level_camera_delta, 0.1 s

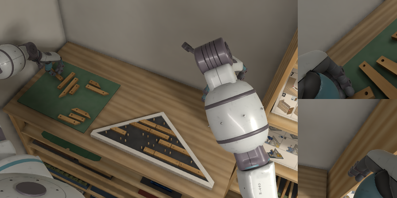R 266 823 726, 0 100 0, 78 0 62, 119, tips 21 -14 152, 30 130 154, 6 130 155. L -474 1357 1278, -1 100 -1, -64 -1 -77, 6, tips 22 -48 149, 32 -74 152, 9 -76 152. Base. Camera 1391, 3 78 63, 100 -3 0

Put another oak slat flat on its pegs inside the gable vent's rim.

R500500502500500500500 L500506500500500500503t500504502i501498501m500500501 B500500500
